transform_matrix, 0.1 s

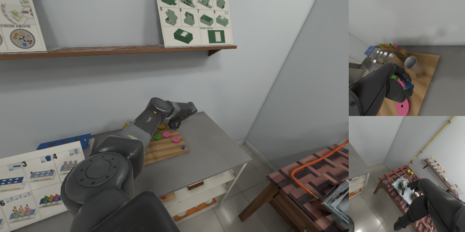R 352 -233 587, 0 0 -100, 100 0 0, 96, tips 15 -12 123, 21 106 124, 4 106 125, -13 107 122, -28 104 102. L 482 585 71, 0 1 -100, 57 -82 0, 14, tips 15 -32 124, 23 -61 125, 6 -61 125, -9 -40 58, -21 -40 53. Base. Head 50 35. Camera 49 69 662, 52 63 -58, 77 -64 0
right matrix: -0.001 1.000 -0.004 0.352 1.000 0.001 0.004 -0.233 0.004 -0.004 -1.000 0.587; gripper: 0.096; thumb: 0.015 -0.012 0.123; index: 0.021 0.106 0.124; middle: 0.004 0.106 0.125; ring: -0.013 0.107 0.122; little: -0.028 0.104 0.102
left matrix: 0.819 0.573 0.001 0.482 0.573 -0.819 0.006 0.585 0.004 -0.004 -1.000 0.071; gripper: 0.014; thumb: 0.015 -0.032 0.124; index: 0.023 -0.061 0.125; middle: 0.006 -0.061 0.125; ring: -0.009 -0.040 0.058; little: -0.021 -0.040 0.053
base: 0.000 0.000 0.000
head: 0.880 0.619

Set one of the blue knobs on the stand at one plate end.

right matrix: -0.001 1.000 -0.004 0.352 1.000 0.001 0.004 -0.234 0.004 -0.004 -1.000 0.587
left matrix: 0.818 0.575 -0.002 0.481 0.575 -0.818 0.003 0.585 0.000 -0.003 -1.000 0.125; gripper: 0.000; thumb: 0.016 -0.044 0.121; index: 0.023 -0.055 0.123; middle: 0.006 -0.053 0.122; ring: -0.010 -0.041 0.057; little: -0.021 -0.041 0.052
